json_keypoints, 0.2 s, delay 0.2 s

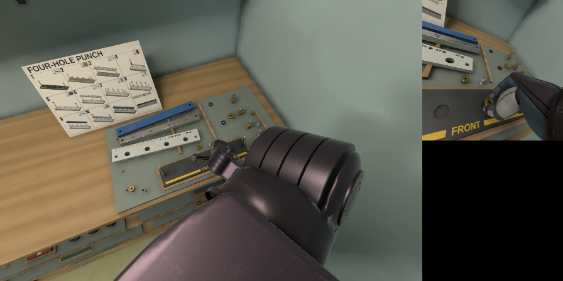R 295 -296 54, 16 8 -98, 44 -90 0, 6, tips 13 26 104, 13 53 105, 5 37 53, -9 35 47, -18 35 42. Base. Head -48 60. Camera 93 -52 719, 33 -37 -87, -75 -67 0
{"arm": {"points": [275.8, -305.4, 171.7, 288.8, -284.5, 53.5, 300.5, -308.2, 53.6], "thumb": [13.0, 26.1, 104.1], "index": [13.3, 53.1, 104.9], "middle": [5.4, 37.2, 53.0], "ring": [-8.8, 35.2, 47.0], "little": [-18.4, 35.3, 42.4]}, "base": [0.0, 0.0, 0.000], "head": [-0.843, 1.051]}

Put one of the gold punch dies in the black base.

{"arm": {"points": [276.0, -305.6, 169.4, 290.5, -287.6, 51.2, 299.4, -305.6, 51.3], "thumb": [13.9, 38.0, 100.4], "index": [15.0, 40.9, 101.1], "middle": [5.3, 37.2, 52.9], "ring": [-8.9, 35.4, 46.9], "little": [-18.1, 35.3, 42.2]}, "head": [-0.841, 1.050]}
